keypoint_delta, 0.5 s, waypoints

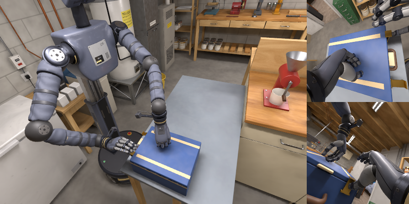R -166 697 458, 82 39 -41, 35 -92 -17, 86, tips 14 -6 124, 21 95 125, 4 96 125, -13 97 122, -28 97 106. L -29 714 521, -3 94 34, -9 -34 94, 20, tips 15 -29 124, 21 -63 125, 4 -65 125, -13 -65 122, -28 -67 109. Base. Camera 854, -6 64 77, 100 9 0

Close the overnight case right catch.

R510502493508482496494510502t503519502i500500500m500499500r500499500l500500500 L502517500496492519499505490t500500500i502472502m500496501r500500500l500500500 B500500500
